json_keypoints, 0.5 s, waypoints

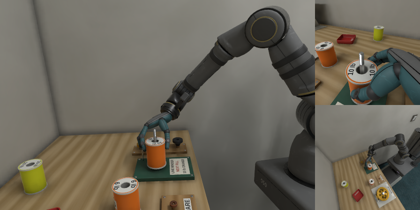R 469 -130 77, 7 69 -72, 99 -10 0, 53, tips 13 6 105, 20 72 105, 5 72 105. Base. Camera 520 452 366, -11 -96 -27, -99 13 -6
{"arm": {"points": [460.5, -212.5, 164.1, 432.7, -126.4, 77.2, 505.6, -133.8, 77.4], "thumb": [12.7, 6.4, 104.5], "index": [20.2, 72.1, 105.4], "middle": [5.3, 72.4, 105.3]}, "base": [0.0, 0.0, 0.000]}

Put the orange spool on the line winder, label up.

{"arm": {"points": [446.3, -239.0, 224.1, 408.4, -163.2, 127.4, 499.9, -173.8, 127.2], "thumb": [12.5, -2.9, 104.0], "index": [20.3, 82.1, 105.5], "middle": [5.3, 81.6, 105.4]}, "base": [-0.1, -0.1, 0.000]}
